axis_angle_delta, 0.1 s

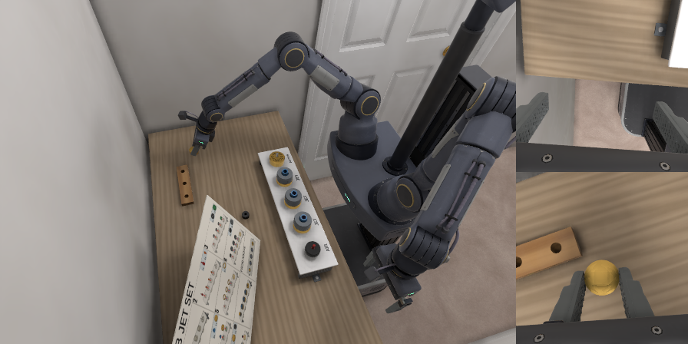R 677 -279 899, 41 -11 -91, -26 -97 0, 35. L 282 401 1008, 9 0 -100, 0 -100 0, 110. Base. Camera 648 570 1812, -16 -59 -79, -97 25 0

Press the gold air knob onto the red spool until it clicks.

right position: -2.8 4.8 0.7; rotation: 0.29 0.95 0.06 0.2; gripper: 2.5
left position: 0.0 0.0 0.0; rotation: -0.86 -0.48 0.18 0.1
base: 0.0 0.0 0.0
